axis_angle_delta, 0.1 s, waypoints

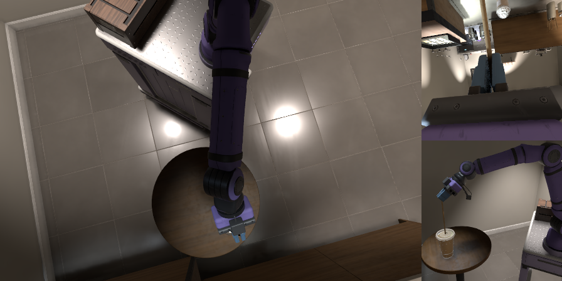R 632 -693 367, 56 -51 -65, 67 74 -1, 6. Camera 499 -604 1060, -8 13 -99, 87 50 0

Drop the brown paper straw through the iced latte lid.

position: 0.0 0.1 -2.9; rotation: 0.93 -0.38 0.00 0.9; gripper: 0.5
